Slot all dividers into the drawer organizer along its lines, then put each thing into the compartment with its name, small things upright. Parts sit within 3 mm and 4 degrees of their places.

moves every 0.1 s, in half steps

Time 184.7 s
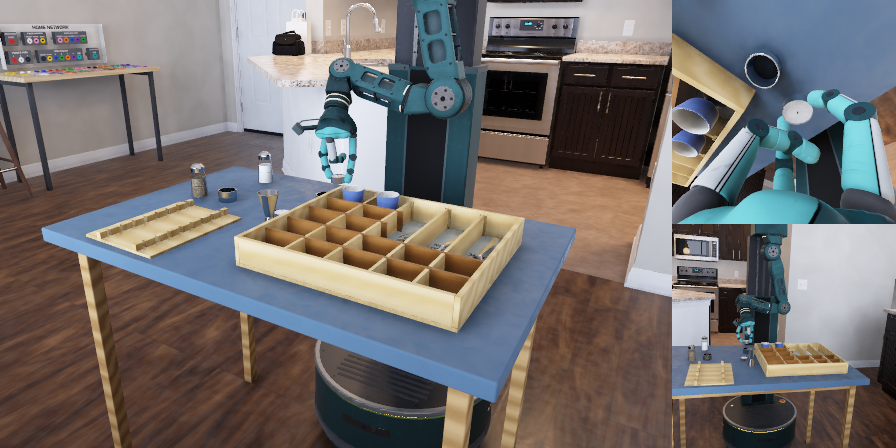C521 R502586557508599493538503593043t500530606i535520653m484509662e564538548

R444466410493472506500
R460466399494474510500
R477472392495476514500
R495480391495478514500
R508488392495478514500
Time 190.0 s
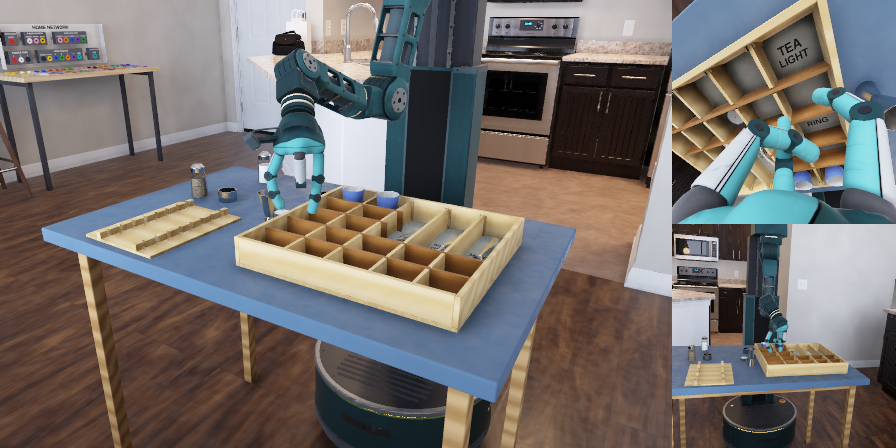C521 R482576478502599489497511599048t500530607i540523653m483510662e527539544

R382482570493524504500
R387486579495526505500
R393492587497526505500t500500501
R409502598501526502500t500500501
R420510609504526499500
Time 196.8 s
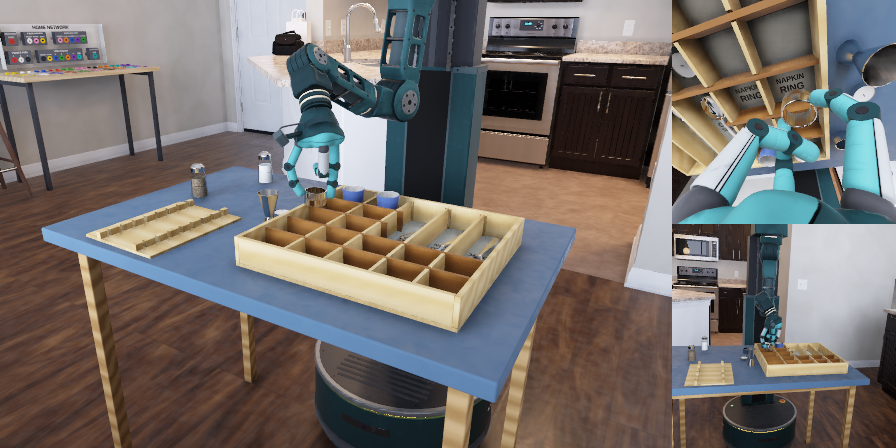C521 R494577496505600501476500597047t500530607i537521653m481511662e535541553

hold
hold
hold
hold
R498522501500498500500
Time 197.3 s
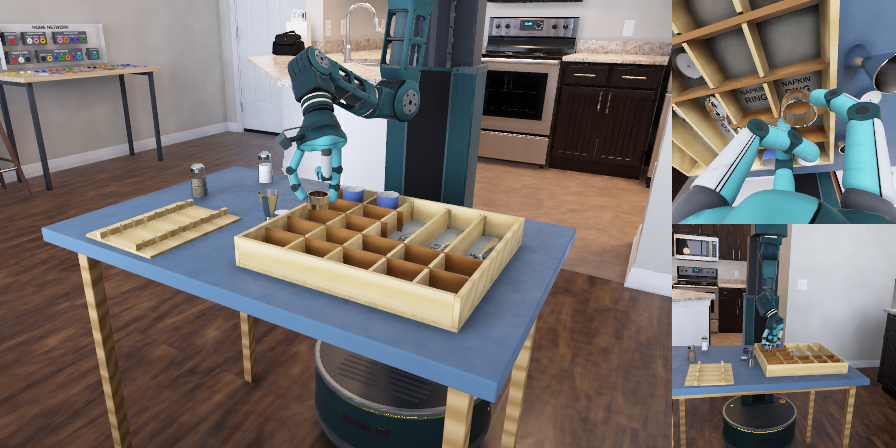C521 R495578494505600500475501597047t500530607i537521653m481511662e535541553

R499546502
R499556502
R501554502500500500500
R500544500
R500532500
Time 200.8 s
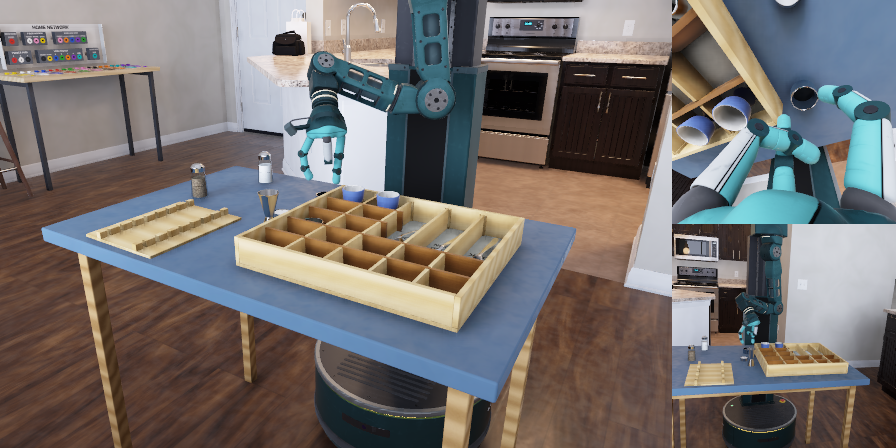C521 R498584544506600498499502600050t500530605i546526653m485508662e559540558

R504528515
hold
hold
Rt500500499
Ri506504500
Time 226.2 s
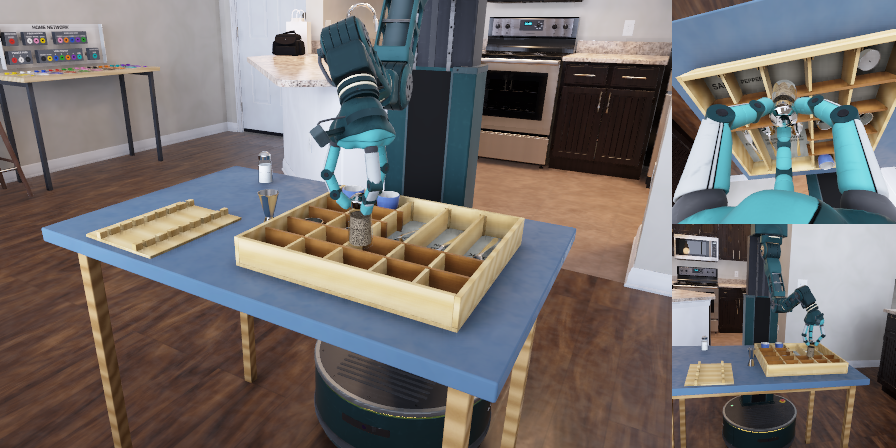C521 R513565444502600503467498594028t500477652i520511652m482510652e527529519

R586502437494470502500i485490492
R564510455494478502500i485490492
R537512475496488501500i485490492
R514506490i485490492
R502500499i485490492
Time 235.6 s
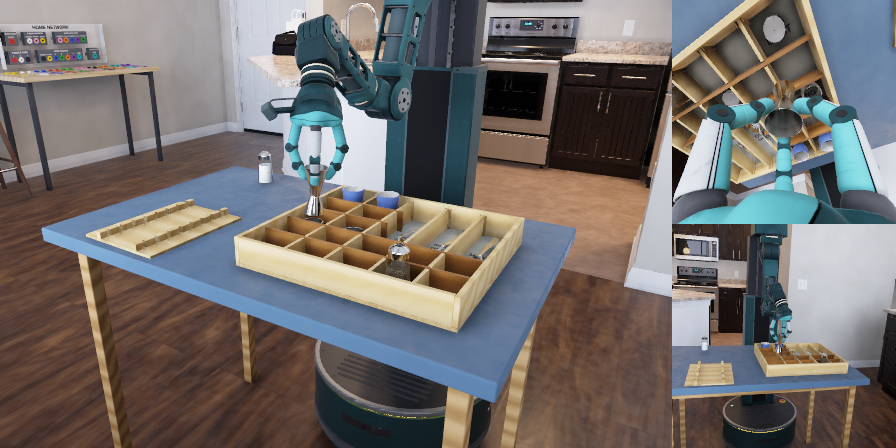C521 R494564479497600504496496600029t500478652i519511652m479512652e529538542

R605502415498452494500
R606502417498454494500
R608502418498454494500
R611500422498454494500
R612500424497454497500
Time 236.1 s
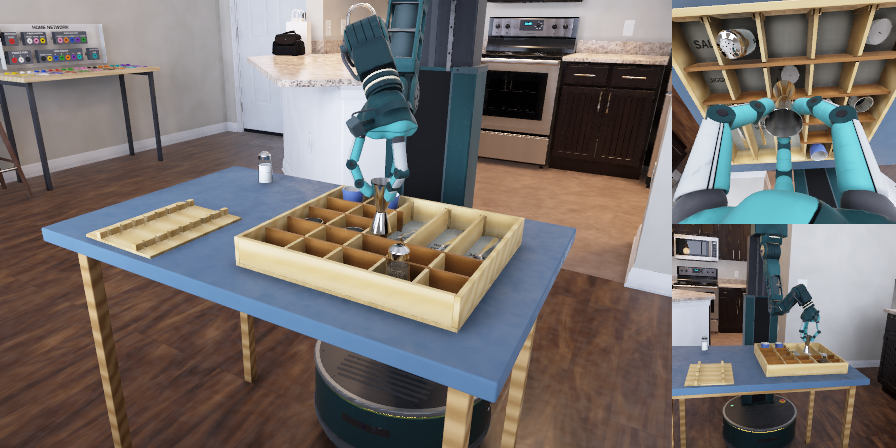C521 R523564458500600503455497589029t500478652i519511652m479512652e532535530

R610500424497456497500
R606500427497458497500
R598502436496460499500
R576508452496470499500
R550514470498480499500
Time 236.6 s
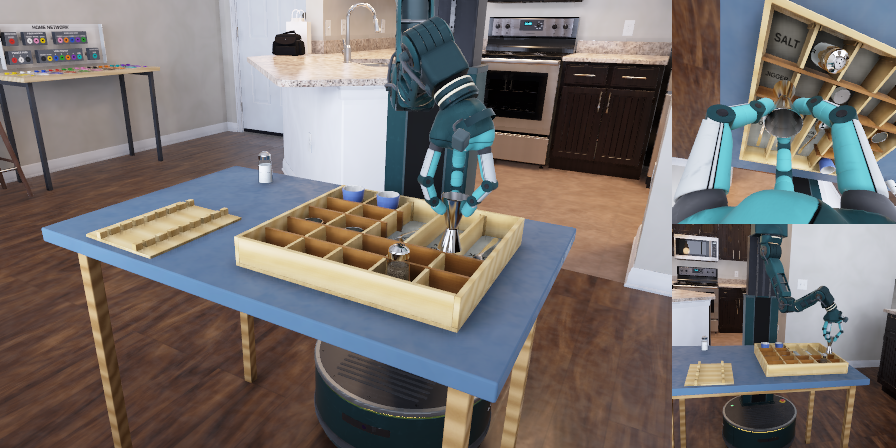C521 R547566441499600501428499569029t500478652i519511652m479512652e539530516

R525512485498490499500
Ri488492494m512492494
hold
hold
hold
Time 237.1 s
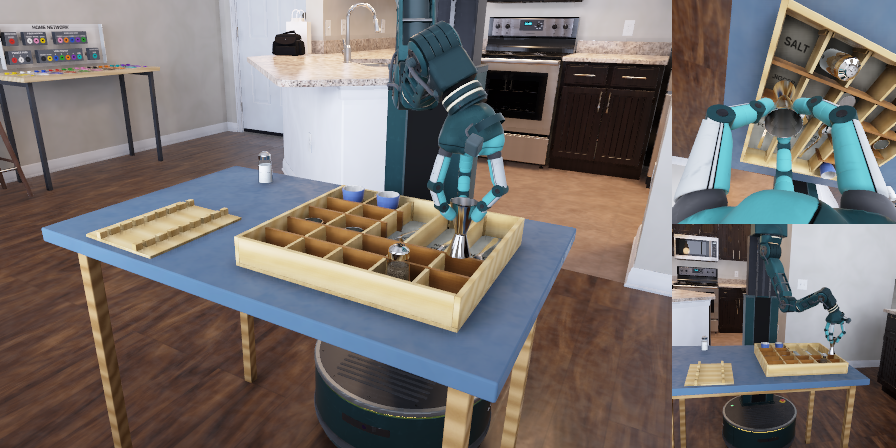C521 R549567440500600500426500567029t500477652i519511652m479512652e540529515

R498514499
R495532497500502500500
R496550499i488492494m512492495
R498556499i488492494m511492495
R500548500i488492494m511492495
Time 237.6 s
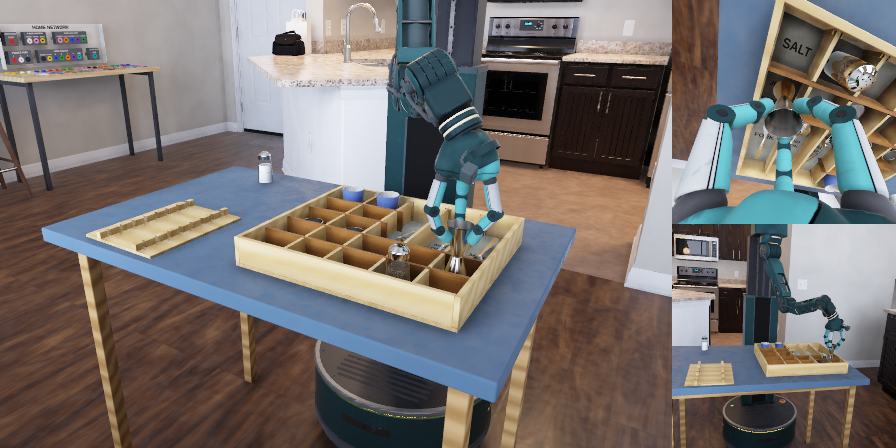C521 R549578440500600500426500567029t500477652i519511652m479512652e540530516

R500534500i488492494m512492494
R500526500i488492494m512492494
R500520500i488492494m511492494
R500512500t500511495i488492494m511492495
Ri488492494m511492495
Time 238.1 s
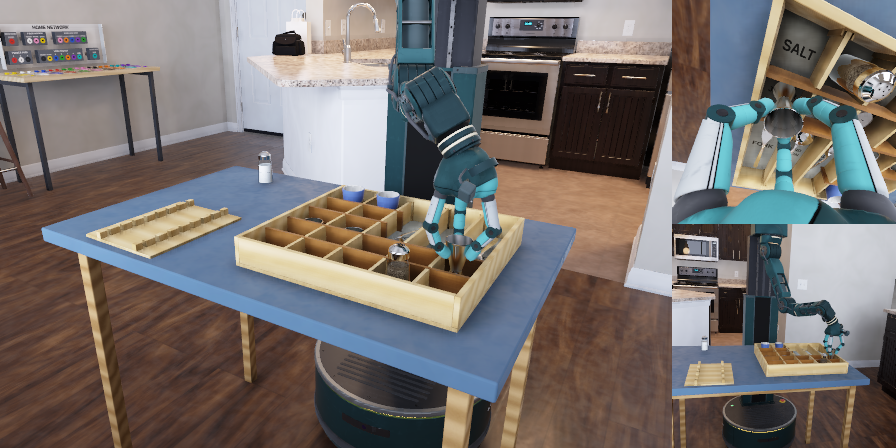C521 R549583440500600500426500568029t500478652i519511652m479512651e540530517

Ri488492494m511492495
Rt500510496i488492494m511492495
Rt500508497i491494496m508494497
Rt500503499i497498499m503498499
Rt500499500i501500500m499500500
Rt500499500i501501500
Rt500498500i501501500m499501500
Rt500498500i502501500m498501500
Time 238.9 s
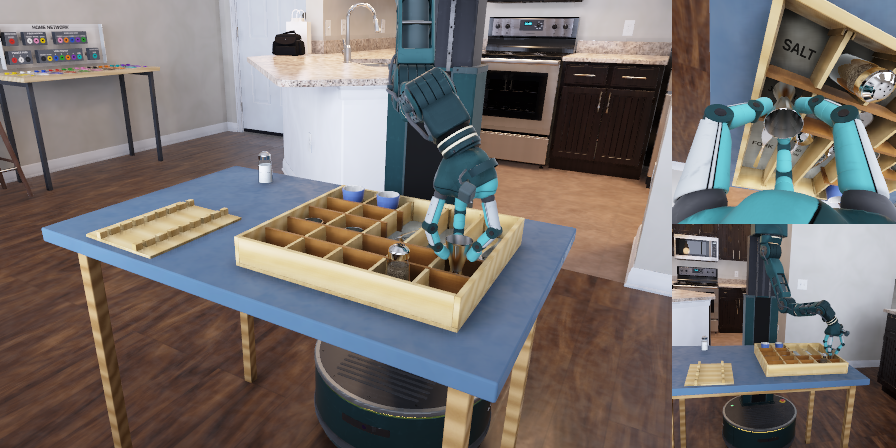C521 R549583440500600500426500567034t500475652i521512652m477513652e540530517

Rt500494500i506504500m495503500
Rt500492500i508505500m493504500
Rt500493500i507504500m495503500
hold
Rt500498500
Rm500500501
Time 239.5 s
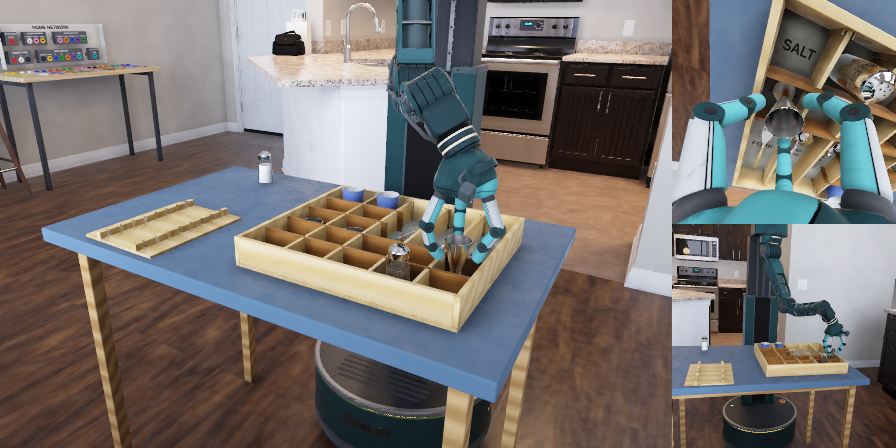C521 R549583440500600500426500567051t500466652i529517652m471517652e540530517

R500496500
R500480500
R497462503
R485458514501506498500
R469466531503516497500
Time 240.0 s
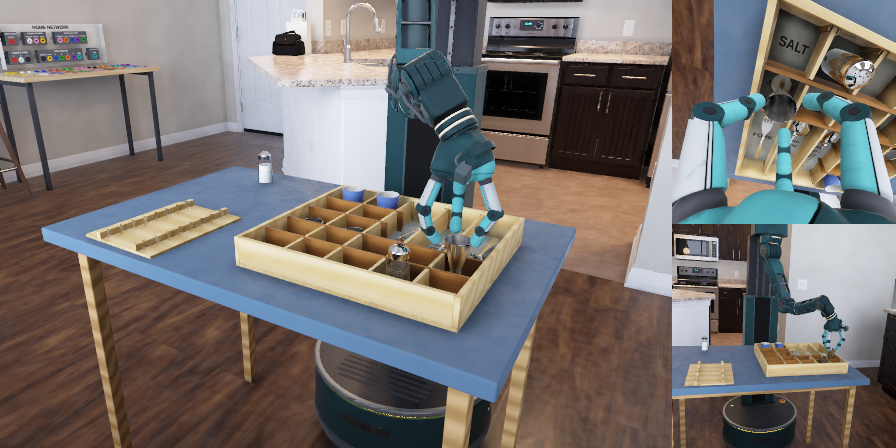C521 R547576442501600500428500570052t500466652i529517652m471517653e540531518

R444484561507530494500
R424496585508540492500
R414502601510546491500
R411504607511548493500
R412506609509548495500
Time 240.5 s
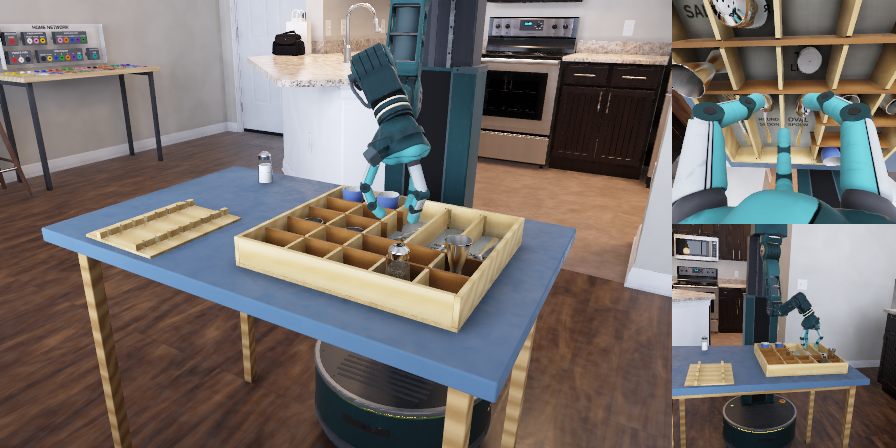C521 R526575466509599505460499591052t500466652i529517652m471517653e535538535

R414506609510550497500
R414504609510550499500
R414502611510552499500
R417502614509552502500
R420502615509554502500
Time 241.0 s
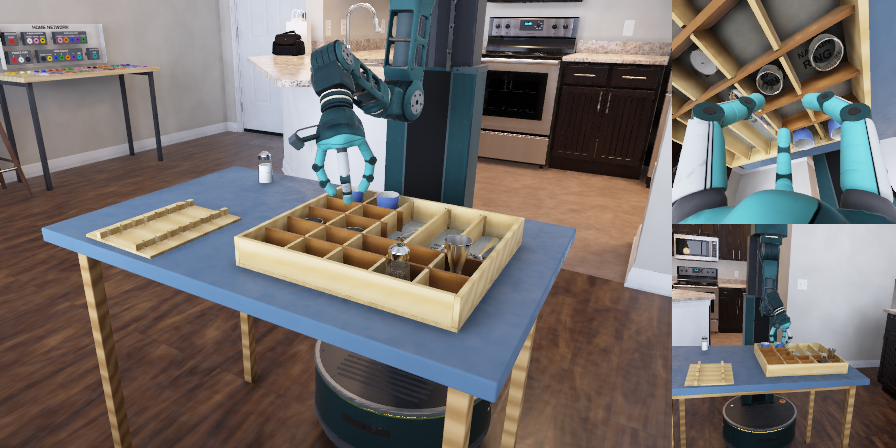C521 R504575495514599507506493600052t500466652i529517652m471517653e538541553

R424502616509554502500
R425502618509554504500
R425500618509556504500
R427498620508556506500
R428498622508556506500
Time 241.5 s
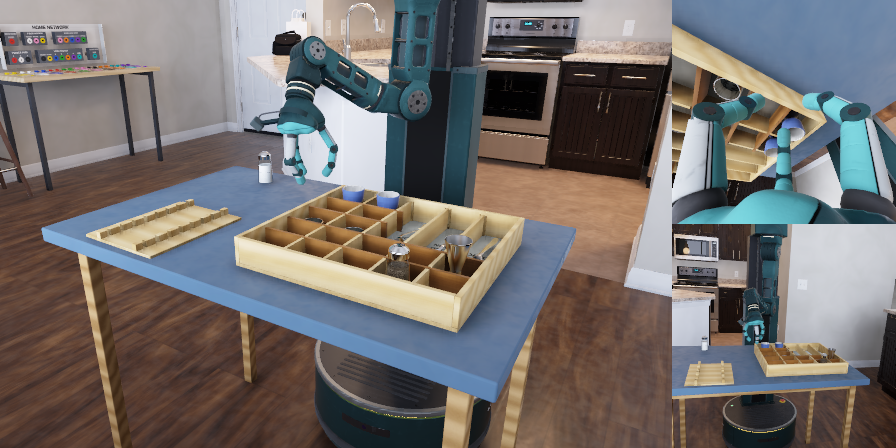C521 R485575526515599505554488584052t500466652i529517652m471517653e543542559

R430498623508556506500
R433496624508556508500
R437496625508556508500
R439494627507554509500
R440494629505554511500
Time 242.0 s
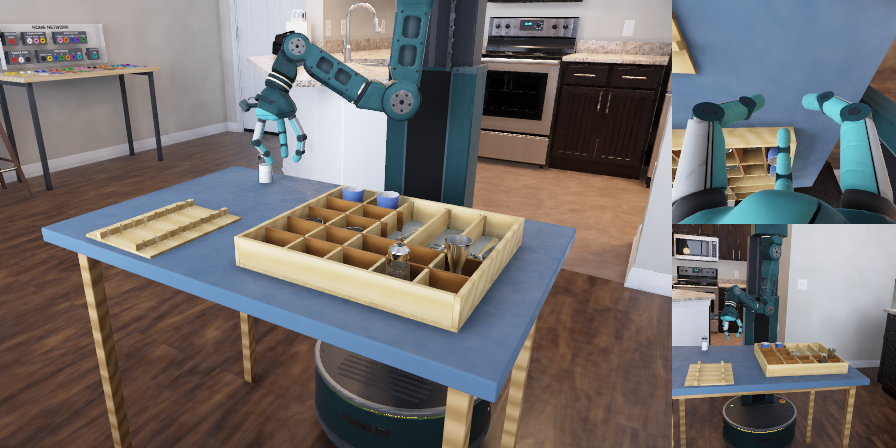C521 R469574559511599502588489546052t500466652i529517652m471517653e539541560

R441494630505554511500
R442492630505554509500
R445492625503552510500
R451494617501546512500
R463502593501536510500
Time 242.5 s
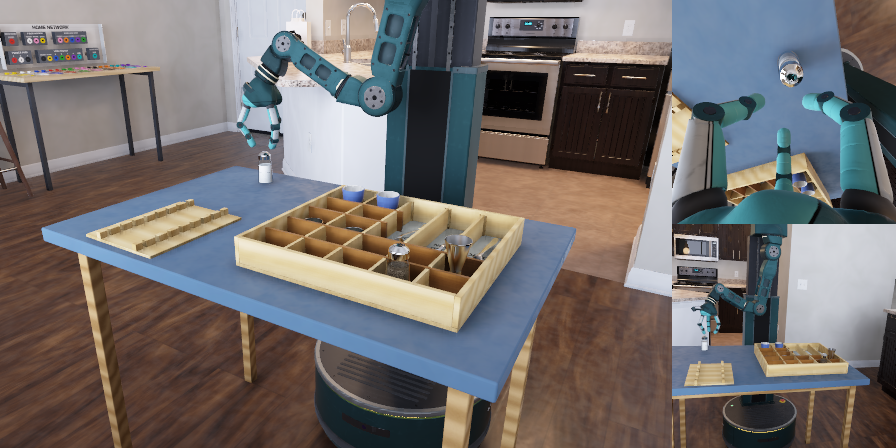C521 R455572591502600499600498502052t500466652i529517652m471517653e528540566

R474510565502524508500
R487510535502512506500
hold
hold
R499500498502500499500
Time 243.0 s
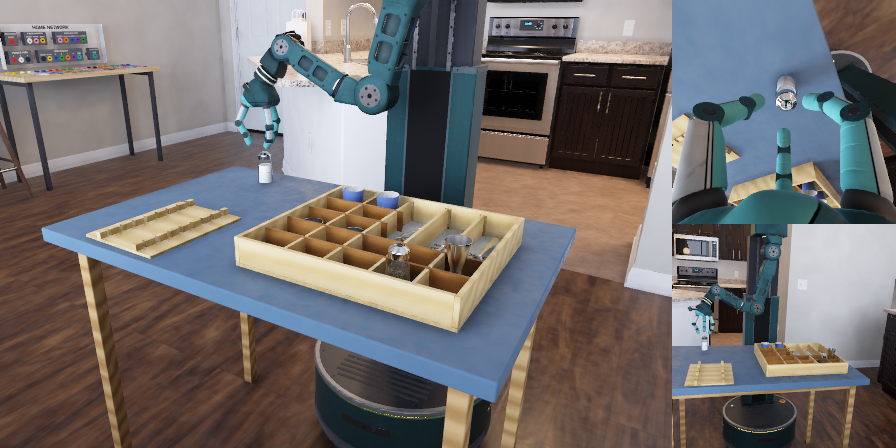C521 R453574597500600500600500494052t500466652i529517652m471517653e526539568

hold
hold
R504514499t500502500i499499500m501499500
R508528498t500503499i495497498m505497498
R508538498t500501500i499499500m501499500
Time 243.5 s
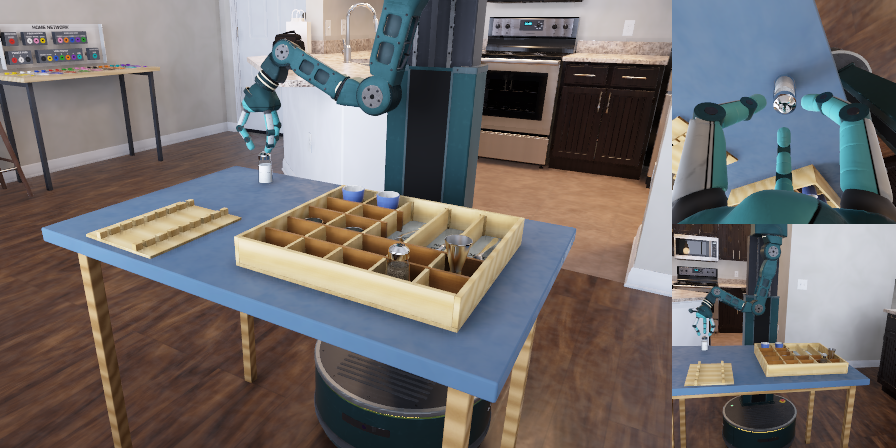C521 R454578597500600500600500494046t500468652i527515652m473515652e527540567

R502538501500498500500
R500534500t500500501
R500526500
R500514500
hold
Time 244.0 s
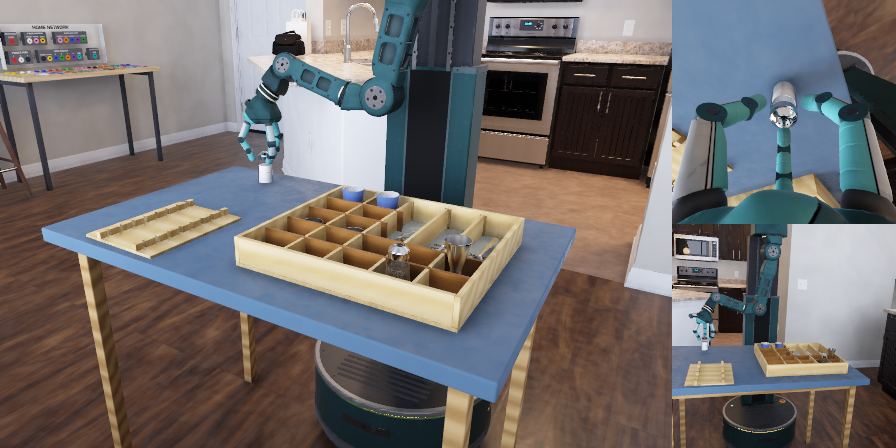C521 R454584597500600500600500495048t500468653i528516652m472516653e529540567

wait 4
R500498500
hold
hold
hold
Rt500506500i496498500m505497500
hold
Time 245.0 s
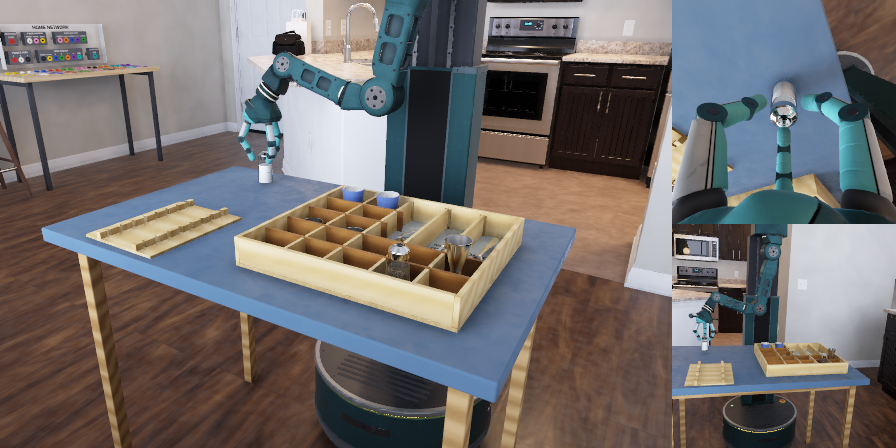C521 R454584597500600500600500495046t500469653i527516652m473515653e529540567

Rt500506500i496498500m505497500
Rt500506500i496498500m505497500
Rt500506500i496498500m505497500
Rt500506500i496498500m505497500
Rt500500499i496498500m501499500
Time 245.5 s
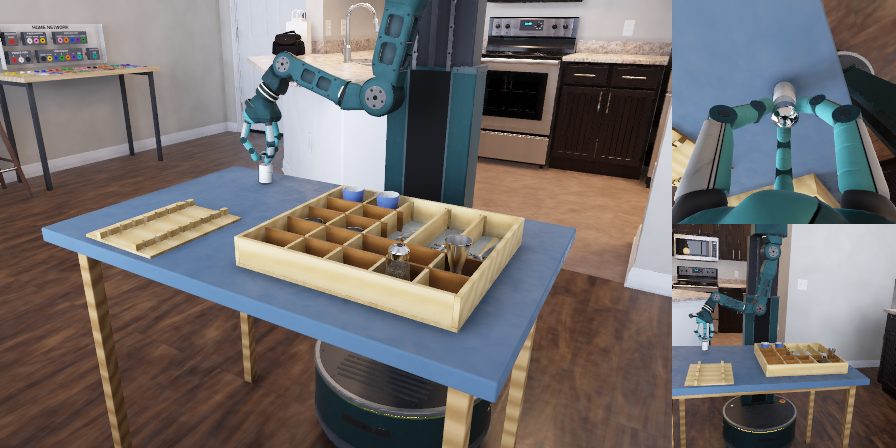C521 R454584597500600500600500495031t500478653i522513653m480512653e529540567

Rt500504498i496498498m505497497
Rt500510496i490494495m511493494
Rt500514495i486492493m516491492
R499490498t500510496i489494495m512493494
R499472498
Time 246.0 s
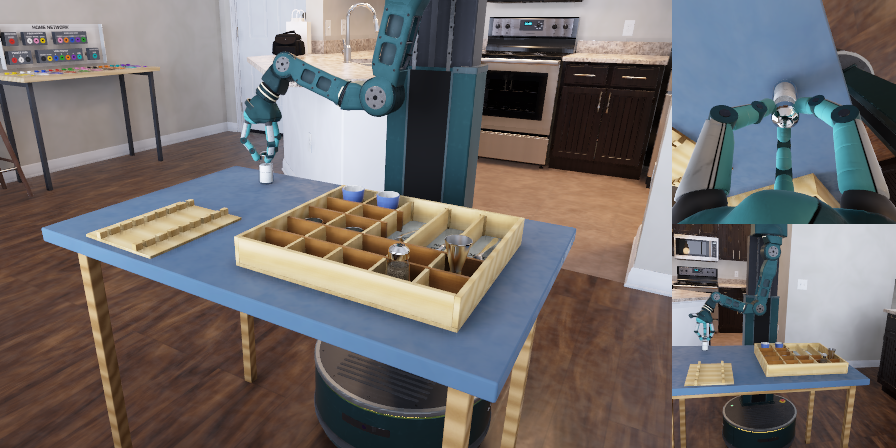C521 R454584597500600500600500495028t500479653i521512652m481511652e529540567

R505462480499492498500
R513464451501480496500
R525472416500466494500t500511495i487493494m514492493
R534478391500454492500t500512494i486492493m515491492
R541482377499446490500t500513494i484491492m517490491
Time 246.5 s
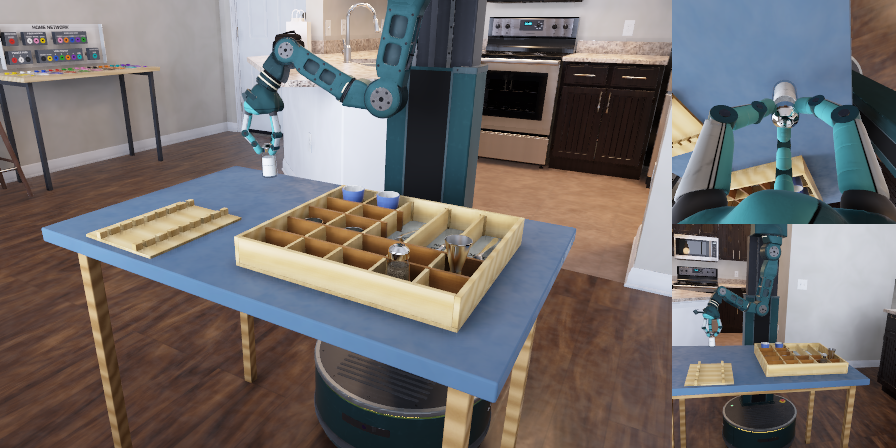C521 R459575581504600501598496517028t500479652i521512652m481511652e532541563

R544482374497442490500
R544480374495442491500
R545480376493444491500
R547478375494444493500
R548478375494442493500
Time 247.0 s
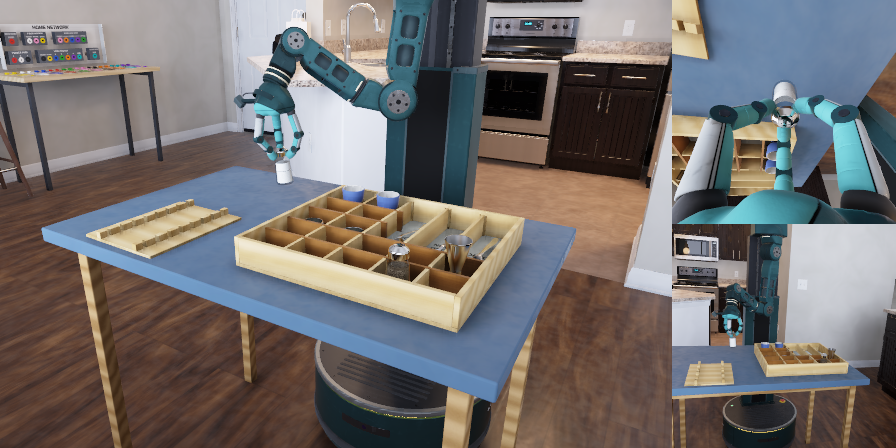C521 R471570548510599503576490564028t500479652i520512652m481511652e537541559

R553480376492442494500
R555482377492442492500
R558482378492444492500
R558482380492444494500
R563484381492442494500
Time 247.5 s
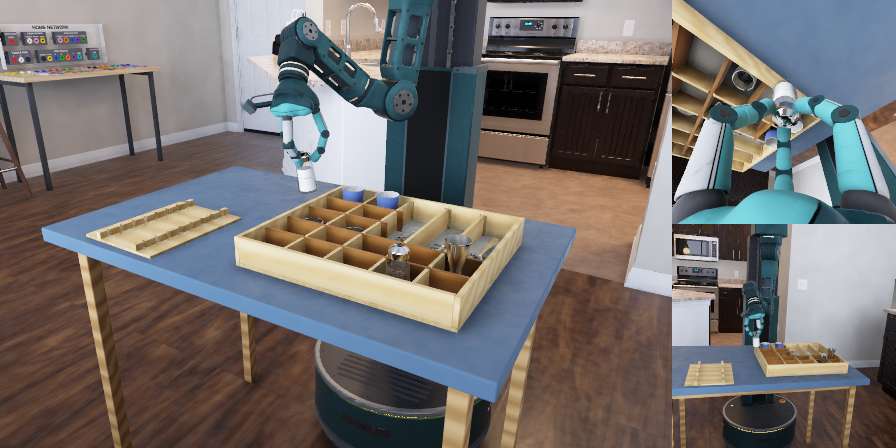C521 R485565516514599504533491594028t500479652i520512652m481511652e534541555

R565486381492442494500
R567488382492444494500
R567488382493444496500
R570488383493444496500
R572486385493446496500
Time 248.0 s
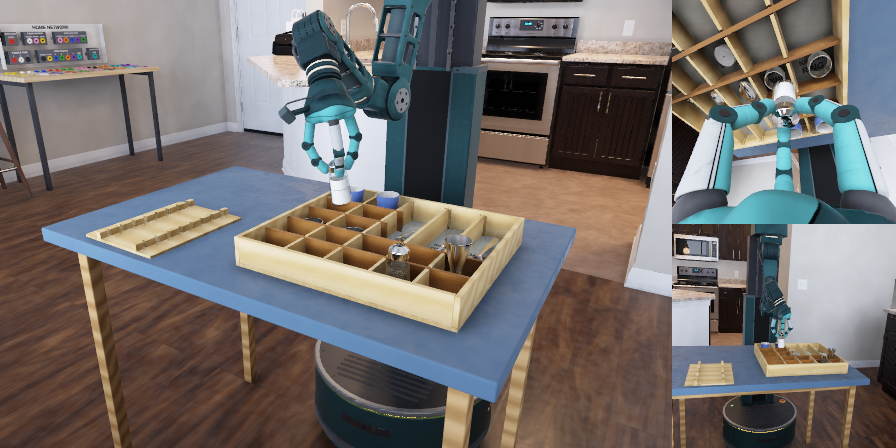C521 R503562485514599507481496598028t500479652i520512652m481511652e528538542

R577484388494448493500
R579482389494450493500
R579482389493450496500
R579482389493450498500
R575490388492448500500
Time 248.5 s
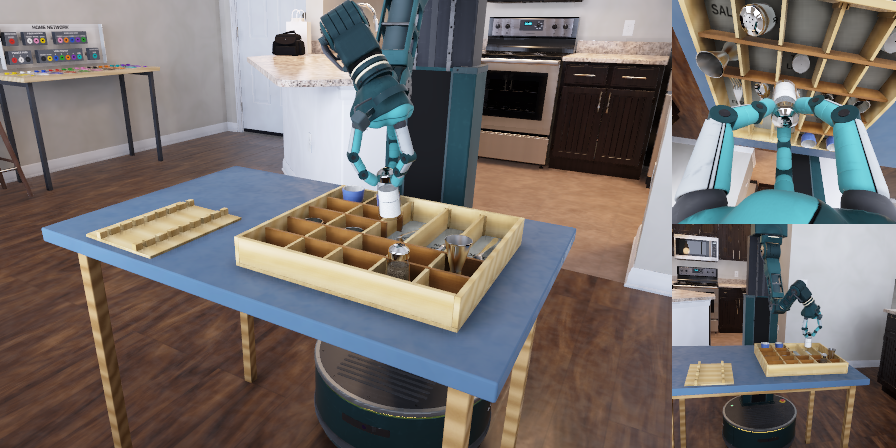C521 R524558457513599510438500579028t500479652i520512652m481511652e527530520

R570500385488448503500
R562514387486450508500
R552528394484452511500
R535536416484460511500
R520536445488472510500
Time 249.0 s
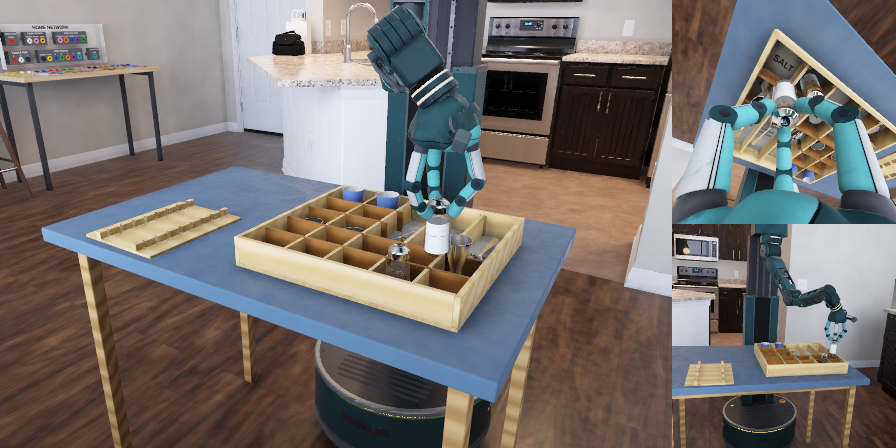C521 R539563429503600504410501544028t500479652i520512652m481511652e532516500

R509528471491484507500
hold
R499502498
hold
hold
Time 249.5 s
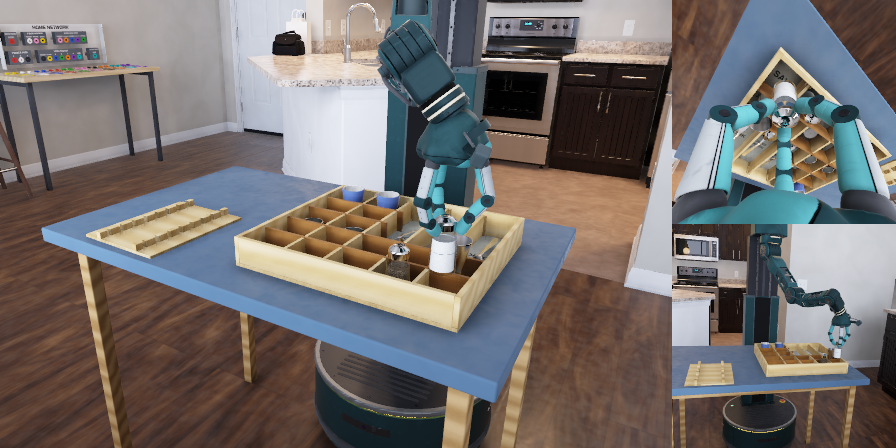C521 R540567426500600500407500538028t500479652i520512652m481511652e533514497

R502516499
R502532499
R502548499499500498500
R500554500
R498548501
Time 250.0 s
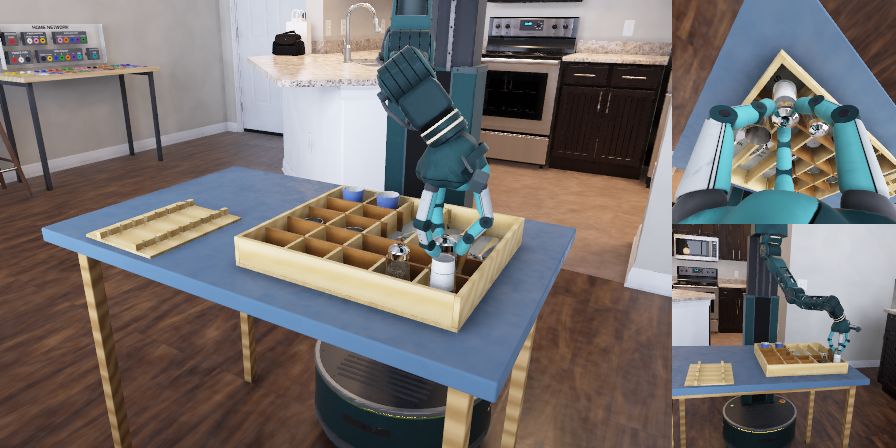C521 R540576426500600500407500538028t500479652i520512652m481511652e533514497

R500534500
R500524500
R500518500
hold
R500502500
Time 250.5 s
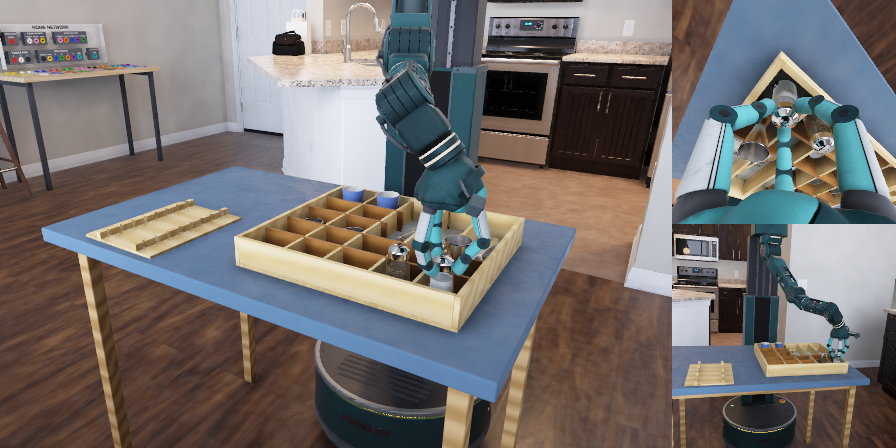C521 R540583425501600500407501538028t500479652i520512652m481511652e533513496

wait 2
Rt500507497i492495496m509495496
Rt500499500i499500500m501500500
Ri501500500m499500500
R500502500t500499500i501501500m499501500
Rt500498500i502501500m498501500
Rt500497500i502501500m498501500
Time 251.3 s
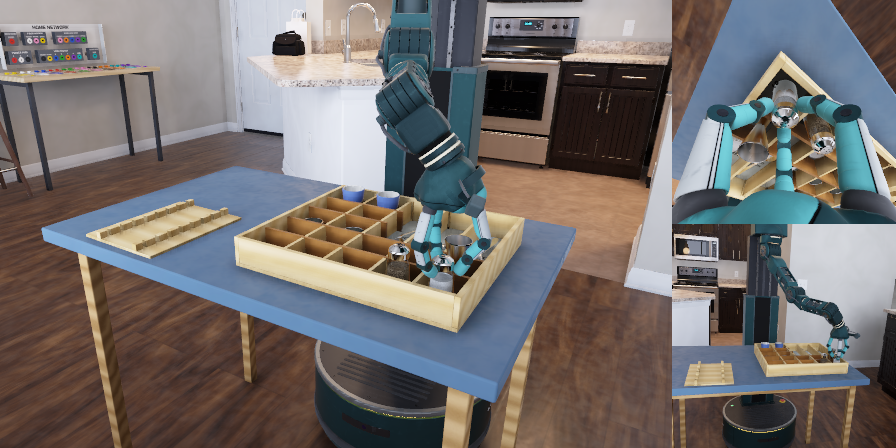C521 R540583426500600500407501538033t500477652i523513652m479512652e533513497

Rt500495500i504502500m496502500
Ri503501500
Rt500497500i501500500
hold
R500490500
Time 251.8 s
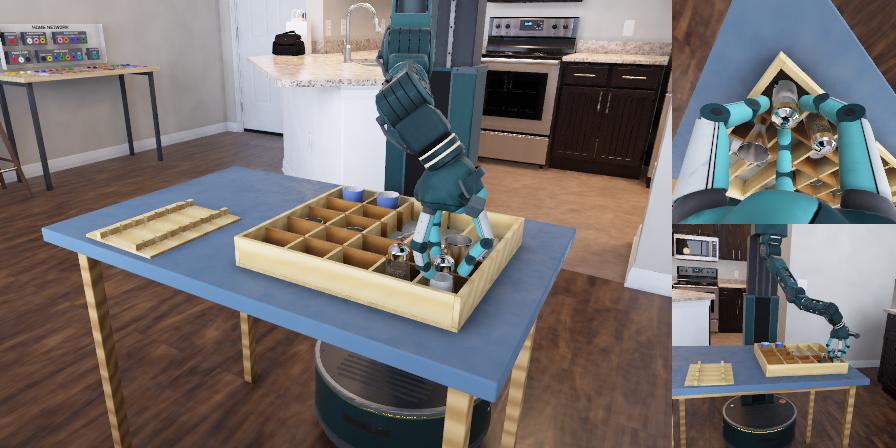C521 R540583426501600500407501538041t500471653i525515652m475514653e533513497

R500472500
R500458500
R500454500
R500464500
R500482500
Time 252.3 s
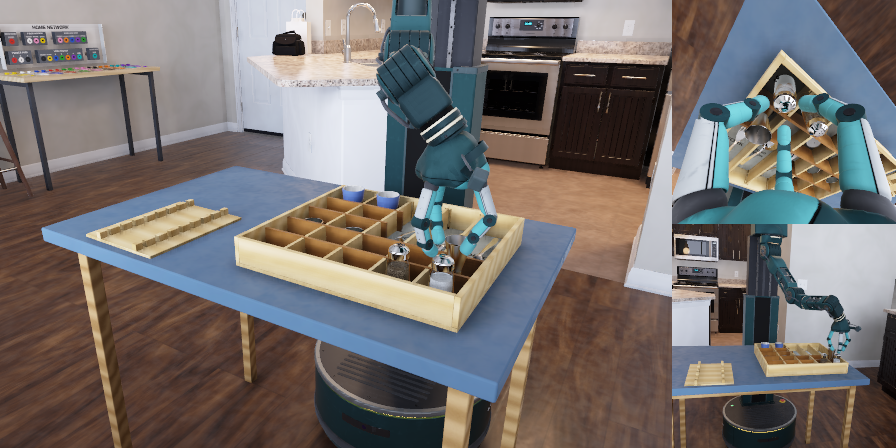C521 R540574425500600499407501538041t500471653i525514652m475514653e533514498

hold
R500500500
hold
R509492504500498500500t500494500i505503500m495503500
R528480513502494501500t500489500i510506500m490506500
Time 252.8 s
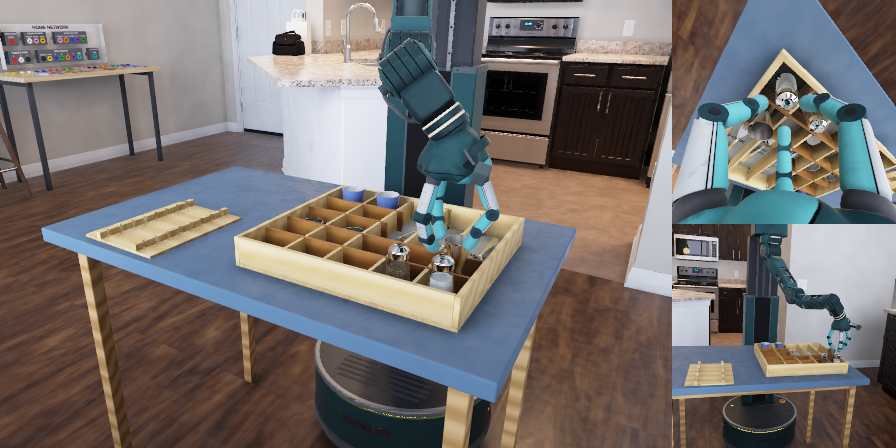C521 R541572426500600500407501537047t500468653i527516652m473516653e534515498

R557474526504486501500t500485500i514508500m486508500
R583478539504478499500t500483500i515509500m485509500
R603482550504472499500t500483500i516509500m484509500
R611480557504470501500t500482500i516509500m484509500
R612480558504472499500t500487500i512507500m488507500
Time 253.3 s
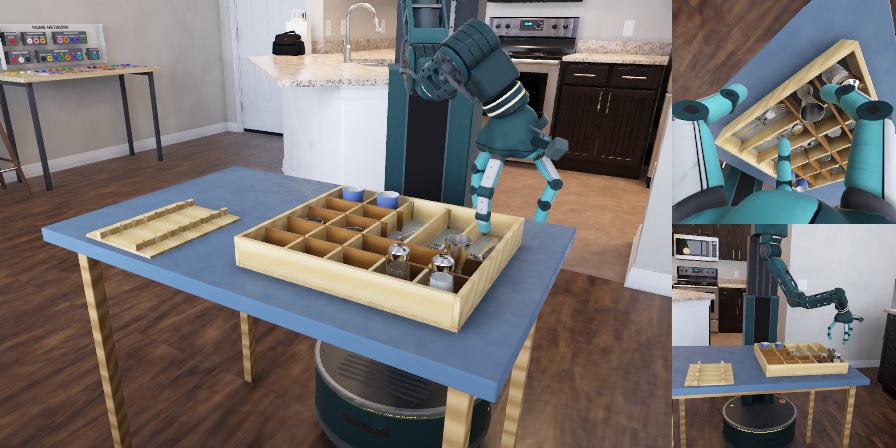C521 R566566438499600503401499515100t500441653i550529653m450529653e544520503

R610482561502472499500
R608482561502472499500
R607480564499472498500
R605478566499472498500
R603478567499472498500
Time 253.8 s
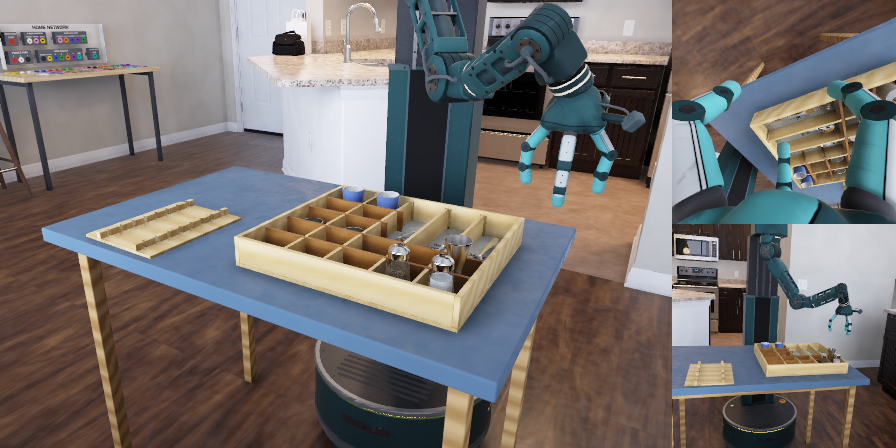C521 R594561455499600502401499489110t500437653i555532652m446531653e557525510

R599478566499474498500
R590480564497474497500
R574482556497478497500
R550486546498484499500
R529492529500492500500
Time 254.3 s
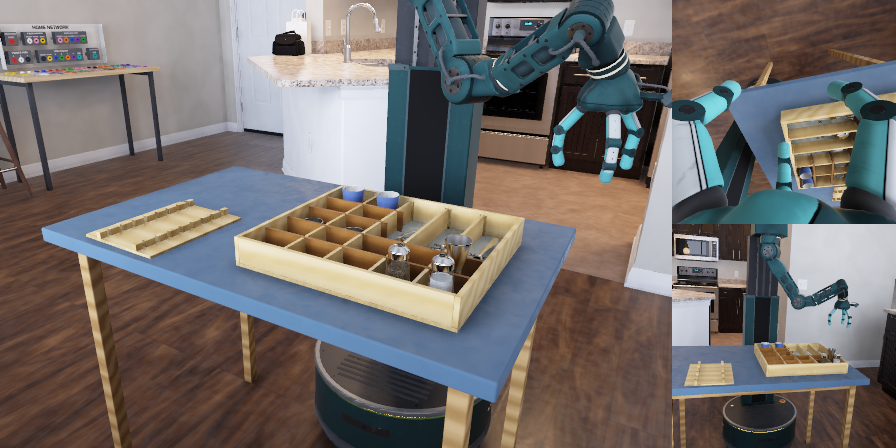C521 R614556470500600499404500470110t500437653i555532652m446531653e567526516

R510498514
hold
hold
R499500498
hold
hold
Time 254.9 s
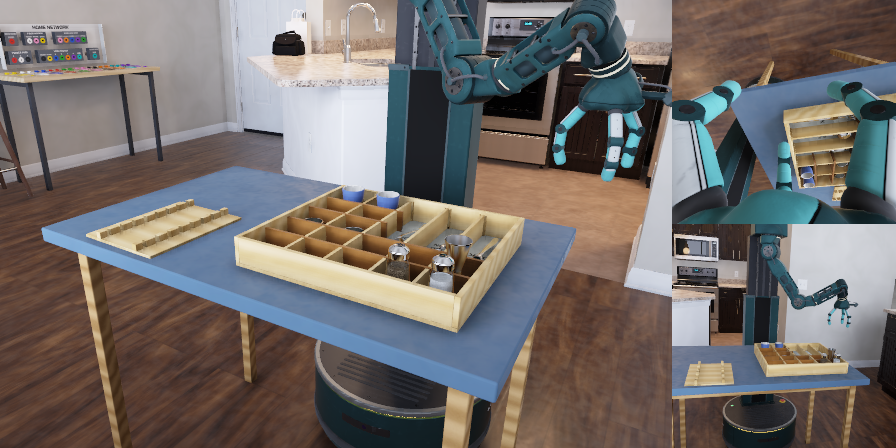C521 R614556470500600500405500470110t500437653i555532652m446531653e568526517

hold
hold
hold
R500500500500498500500
hold
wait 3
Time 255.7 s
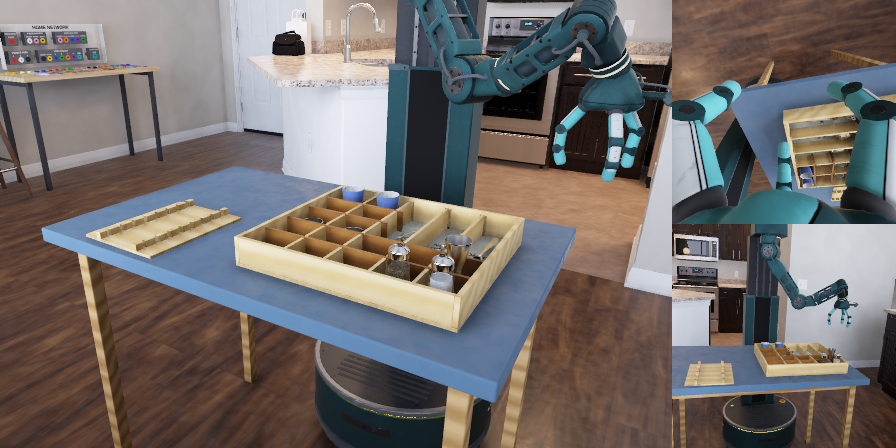C521 R614556470500600500405500469110t500437653i555532652m446531653e568526517

hold
hold
hold
hold
hold
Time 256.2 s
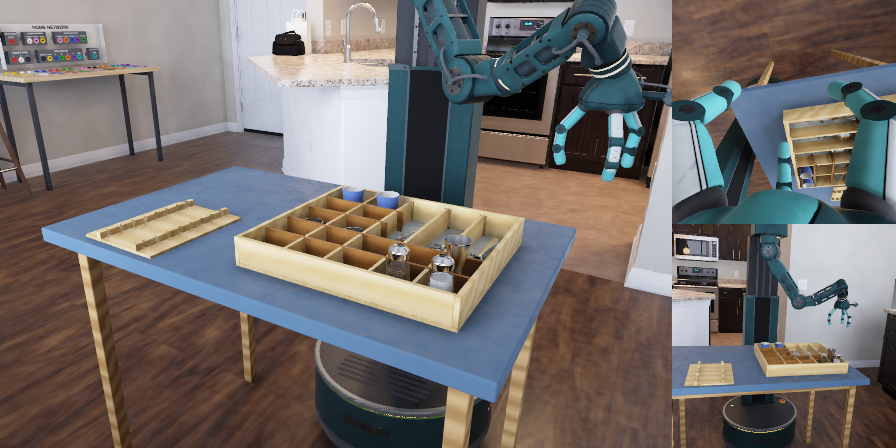C521 R614556470500600500405500469110t500437653i555532652m446531653e568526517

done
